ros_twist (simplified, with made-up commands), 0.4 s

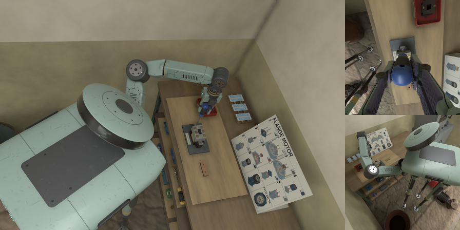R 650 -47 246, 0 0 -100, 77 -64 0, 31. Base. Camera -134 -335 1341, 48 27 -83, 71 -67 19

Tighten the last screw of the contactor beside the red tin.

twist: {linear: {x: 0.003, y: 0.000, z: -0.014}, angular: {x: 0.00, y: 0.02, z: -0.45}}
gripper: {position: 0.022}
cmd_vel: {linear: {x: 0.000, y: 0.000}, angular: {z: 0.000}}
